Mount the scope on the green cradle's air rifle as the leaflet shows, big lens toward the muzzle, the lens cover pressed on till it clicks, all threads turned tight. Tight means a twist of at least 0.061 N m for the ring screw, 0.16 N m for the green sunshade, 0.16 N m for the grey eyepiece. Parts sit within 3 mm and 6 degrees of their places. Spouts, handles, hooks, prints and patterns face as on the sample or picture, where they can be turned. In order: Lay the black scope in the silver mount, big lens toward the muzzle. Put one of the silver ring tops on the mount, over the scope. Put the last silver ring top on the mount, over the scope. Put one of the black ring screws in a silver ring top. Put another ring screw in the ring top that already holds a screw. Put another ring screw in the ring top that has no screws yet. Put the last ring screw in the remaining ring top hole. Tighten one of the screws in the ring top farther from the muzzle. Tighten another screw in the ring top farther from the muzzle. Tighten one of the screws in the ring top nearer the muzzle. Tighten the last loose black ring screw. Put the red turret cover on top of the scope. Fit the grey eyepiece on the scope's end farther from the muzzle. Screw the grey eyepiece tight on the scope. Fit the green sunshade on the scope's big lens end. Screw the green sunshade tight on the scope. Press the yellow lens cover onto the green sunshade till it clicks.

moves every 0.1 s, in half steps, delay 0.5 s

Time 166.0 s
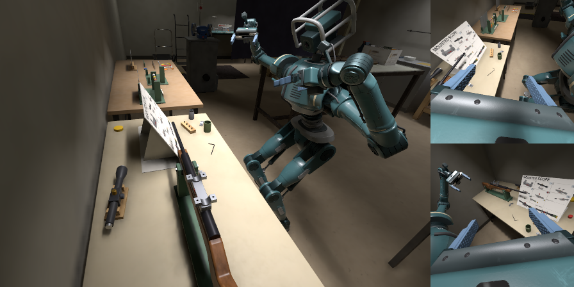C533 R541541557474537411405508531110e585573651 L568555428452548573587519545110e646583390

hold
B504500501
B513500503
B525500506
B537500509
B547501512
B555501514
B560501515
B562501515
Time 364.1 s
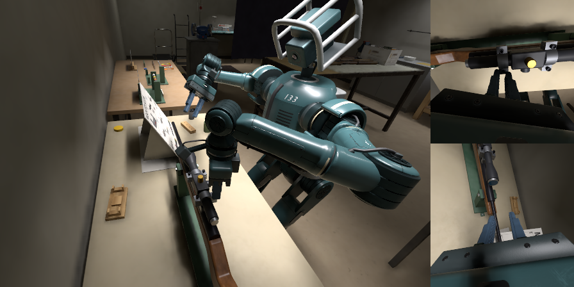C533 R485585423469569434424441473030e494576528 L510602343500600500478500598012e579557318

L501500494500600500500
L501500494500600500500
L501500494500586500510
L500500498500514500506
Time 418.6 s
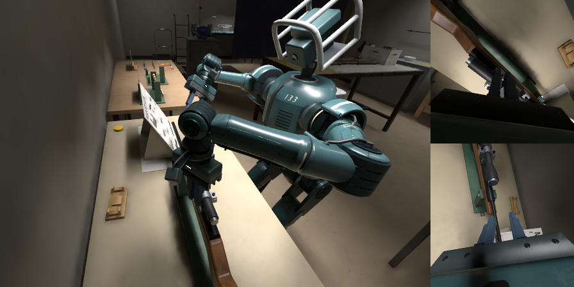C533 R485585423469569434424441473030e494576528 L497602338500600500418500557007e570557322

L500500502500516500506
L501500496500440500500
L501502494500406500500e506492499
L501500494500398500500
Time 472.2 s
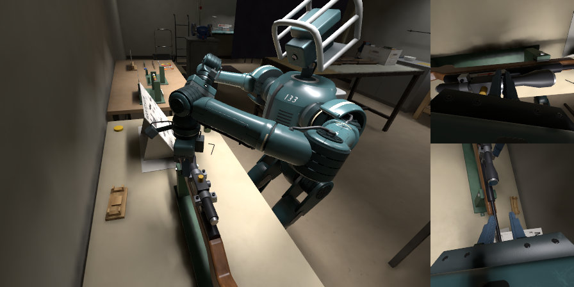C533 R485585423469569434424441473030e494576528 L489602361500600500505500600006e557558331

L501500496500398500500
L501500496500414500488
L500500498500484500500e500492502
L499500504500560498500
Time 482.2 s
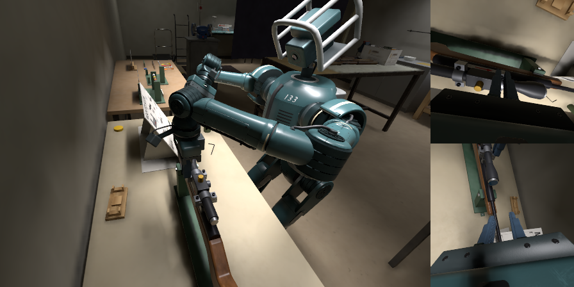C533 R485585423470569434424441473030e494576528 L489602360500600501483499599007e557557330

L501500494500400500500
L501500494500400500500
L503500495500414500488
L502500500500484500500
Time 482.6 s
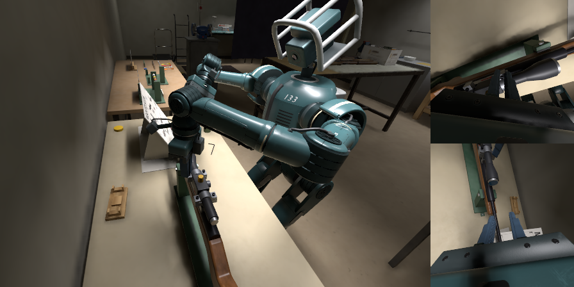C533 R485585423469569434424441473030e494576528 L489603361501600500514499599012e557557331

L499500504500560500500
L499500506500594500500
L499500506500600500500e496502503
L501500506500600500500
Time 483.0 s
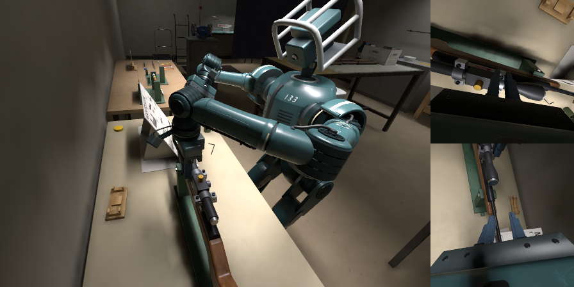C533 R485585423469569434424441473030e494576528 L489602360500600500444500583008e558556330

L501500504500586500510
L500500500500518500505
L502502498500444500500
L501502496500412500500
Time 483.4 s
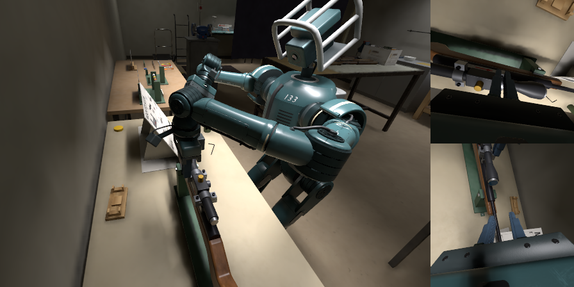C533 R485585423469569434424441473030e494576528 L489602360500600500482500598007e557557330

L501500494500404500500
L501498494500404500500e506488499
L501500496500412500488
L502500498502446500500
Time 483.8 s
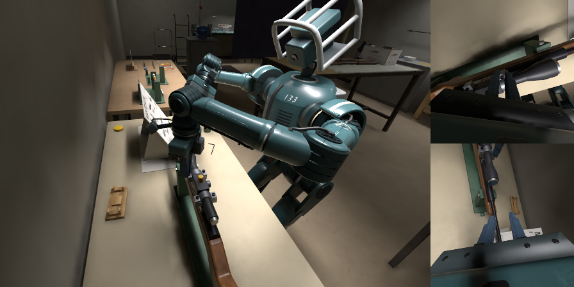C533 R485585423469569434424441473030e494576528 L489603361501600500516500599012e557557330

L502502500502480500500
hold
L500502502500502500500
L500502502500512500500
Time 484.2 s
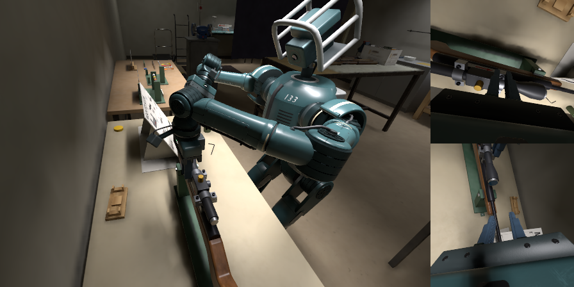C533 R485585423469569434424441473030e494576528 L489602360500600500447500585008e558556330

L500502502500520500500
L500502502500520500500
L500502502500514500500
hold
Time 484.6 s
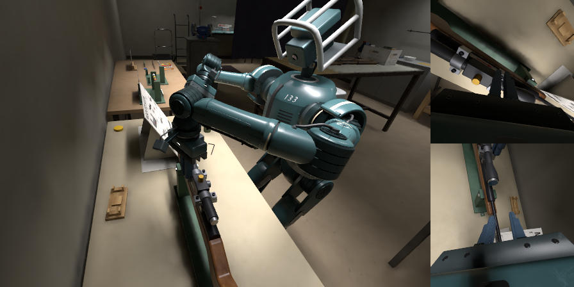C533 R485585423470569434424441473030e494576528 L489602359500600501434500575006e558556330

hold
L500502502500520500500
L500502502500538500500
L500502502500532500500
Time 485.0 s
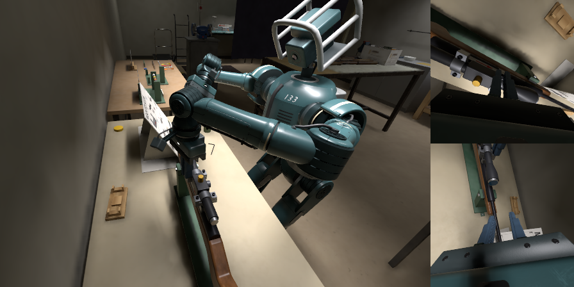C533 R485585423469569434424441473030e494576528 L489602360500600500444500583006e558556330

L500502500500518500500
hold
L500502500
hold
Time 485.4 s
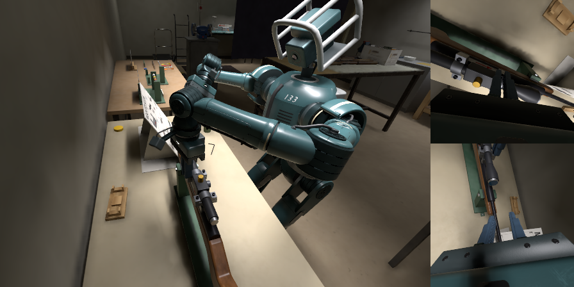C533 R485585423469569434424441473030e494576528 L489602360500600500453500588006e558556330

hold
L500502500500522500500
L500502502500538500500
L500502502500532500500
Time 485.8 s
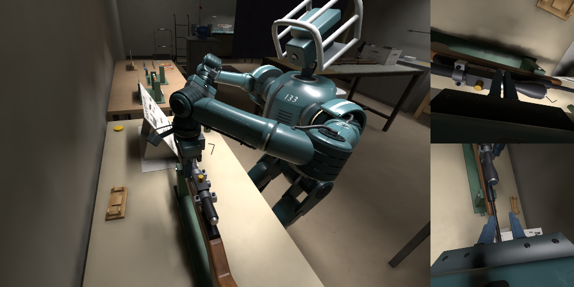C533 R485585423469569434424441473030e494576528 L489602360500600500464500593006e557557330

L500500500500518500500
hold
hold
L498500500500502500500
hold
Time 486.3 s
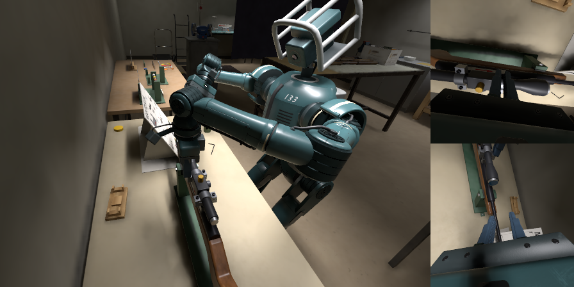C533 R485585423469569434424441473030e494576528 L489602360500600500480500598007e557557330

L498500500500502500500
L498500500500506500500
hold
L498500500500504500500
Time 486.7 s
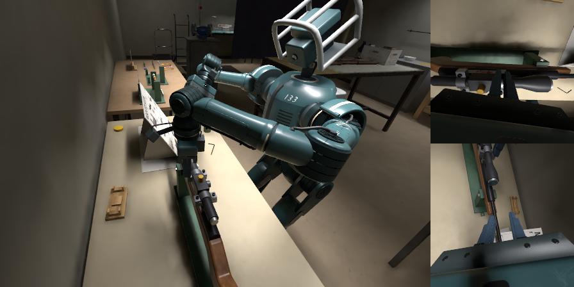C533 R485585423469569434424441473030e494576528 L489602360500600500485500599007e557557330

hold
L498500500500502502500
hold
hold
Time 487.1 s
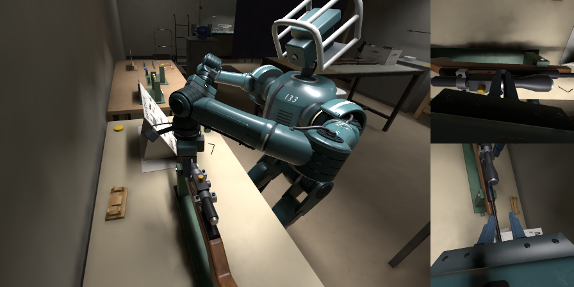C533 R485585423469569434424441473030e494576528 L489602360501600500488500599007e557557331

L498500500500500500510
L498500500500500500507
hold
hold
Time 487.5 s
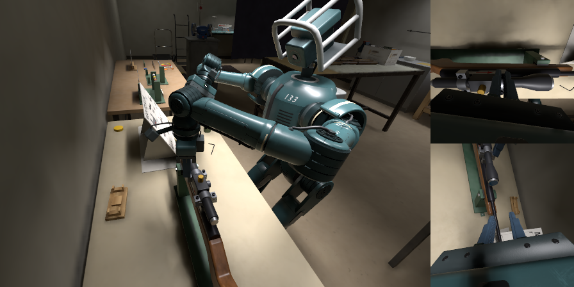C533 R485585423469569434424441473030e494576528 L489602360501600500490500599007e557557330

L502500500
hold
hold
hold
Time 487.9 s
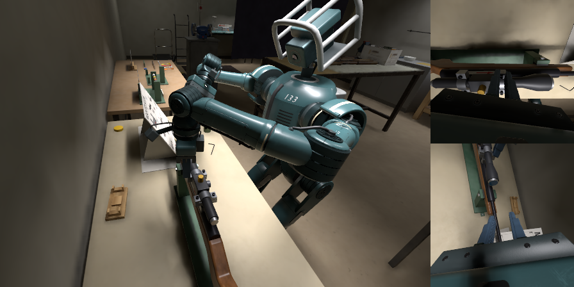C533 R485585423469569434424441473030e494576528 L489602360501600500490500599014e557557331

L500492500
L502482502
L515474506500492500500
L530470509500484500503
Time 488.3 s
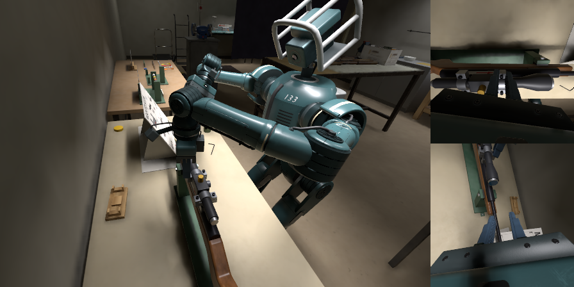C533 R485585423469569434424441473030e494576528 L489602360501600500490500599014e557557330

L545474513500478500500
L555482515500472500500e535484480
L547490513502476500500e530484485
L530494509502484500500e519494491
L513498504
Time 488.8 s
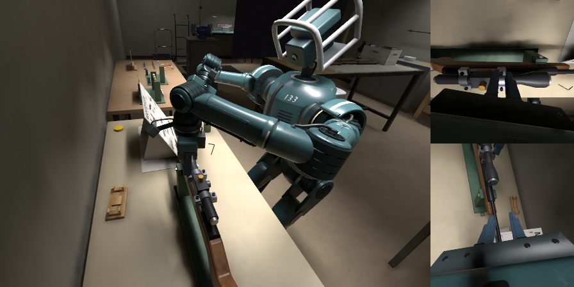C533 R485585423470569434424441473030e494576528 L491598361501600500486500599014e559555330

hold
L500500500
hold
hold
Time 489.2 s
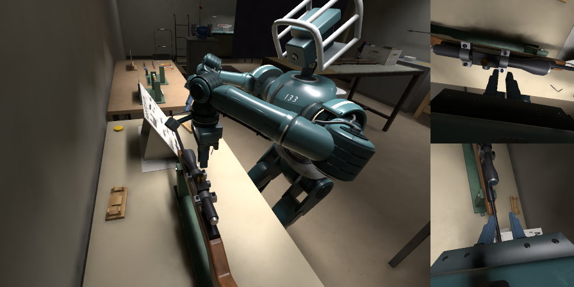C533 R485585423470569434424441473030e494576528 L501594364500600501468499595017e565552326

L500500500
hold
hold
L500506500498500500497
L500514500
